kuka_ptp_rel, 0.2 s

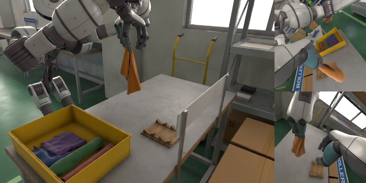R joints 126 26 -61 74 104 -89 -24, 795 -13 1267, -2 1 -100, 21 98 0, 34, tips 22 31 153, 30 85 155, 6 86 154. L joints 140 45 -81 103 112 -71 -19, 676 59 1257, 16 3 -99, -19 98 0, 0, tips 18 -49 154, 26 -66 155, 8 -66 157. Torso joints 396. Base. Camera 1384 -729 1465, -56 71 -42, 78 62 1

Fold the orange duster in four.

R: PTP_REL {A1 -0.32, A2 2.65, A3 -0.59, A4 1.88, A5 1.11, A6 1.53, A7 6.17}
R: GRIP(34.2)
L: PTP_REL {A1 2.86, A2 1.05, A3 -2.93, A4 1.04, A5 -1.06, A6 1.59, A7 6.03}
SET_torso({t1 -2.7})
